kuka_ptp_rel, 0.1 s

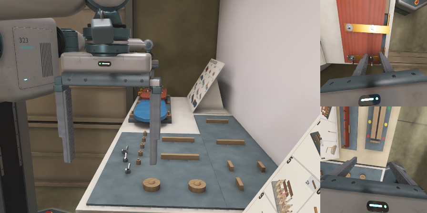R joints 100 55 -93 87 -85 96 -73, 642 -418 177, 0 0 -100, -96 -28 0, 128. L joints 92 110 -93 92 89 -89 -81, 265 789 81, 0 0 -100, -89 -46 0, 43. Torso joints 643. Base. Camera 837 -777 360, -29 93 -24, 95 30 2

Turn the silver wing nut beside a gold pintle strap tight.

L: PTP_REL {A1 -0.24, A2 1.02, A3 0.17, A4 0.62, A5 -0.06, A6 0.08, A7 0.57}
